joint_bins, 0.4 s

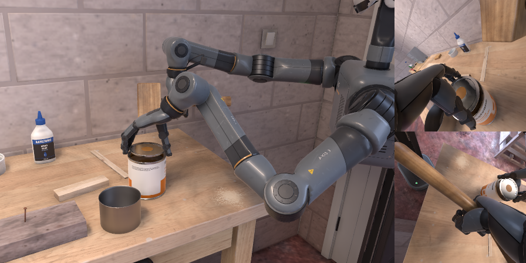R joints 84 20 -45 44 -111 103 105, 628 -17 159, 22 -52 -82, -29 77 -57, 0, tips 37 64 102, 25 42 64, 6 41 65, -13 37 59. L joints 36 40 -20 109 28 -92 41, 642 238 134, 6 1 -100, -99 -11 -6, 96, tips 17 12 122, 29 -107 123, 6 -105 125, -17 -100 121. Torso joints 631. Camera 309 1091 551, 21 -91 -37, -97 -24 5

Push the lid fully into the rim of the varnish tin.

128 128 128 128 128 128 128 0 128 128 128 128 128 128 128 128 128 128 128 128 127 127 133 126 133 130 127 229 128 128 128 128 128 128 128 128 128 128 128 128 128
